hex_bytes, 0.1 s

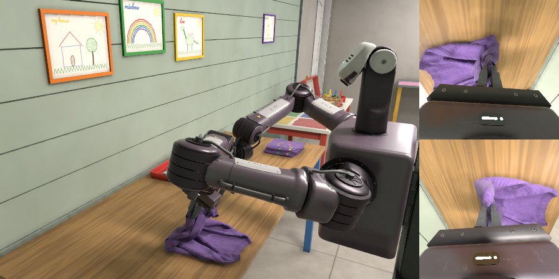R 20 568 1084, -39 90 17, 78 42 -46, 8. L -55 568 975, -34 91 26, -78 -42 47, 7. Base. Camera 1486, 0 31 95, 100 0 0

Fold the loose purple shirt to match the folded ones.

80381E8088138057FCEFB8007E780B7F27FA7FFF59800800800
